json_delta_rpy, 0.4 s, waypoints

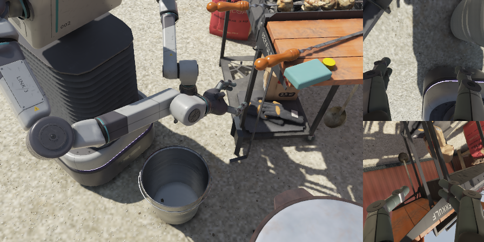R 610 235 579, 18 92 -34, -92 28 27, 60, tips 0 -38 146, 12 39 147, -12 39 147. L 375 255 307, 0 0 -100, 0 -100 0, 126, tips 0 75 145, 12 -74 147, -12 -74 147. Camera 965 -459 1378, -41 47 -78, 75 66 0

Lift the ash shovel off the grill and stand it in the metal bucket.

{"right": {"position": {"x": -25.6, "y": 72.4, "z": 16.7}, "rotation": {"roll": 13.8, "pitch": -15.8, "yaw": 13.2}, "grip": 0.36, "thumb": {"thumb_x": 0.0, "thumb_y": 9.1, "thumb_z": -1.0}, "index": {"index_x": 0.0, "index_y": -7.5, "index_z": 0.1}, "middle": {"middle_x": 0.0, "middle_y": -7.5, "middle_z": 0.1}}, "left": {"position": {"x": 0.0, "y": 0.1, "z": 0.0}, "rotation": {"roll": 0.1, "pitch": -0.1, "yaw": 0.0}}}
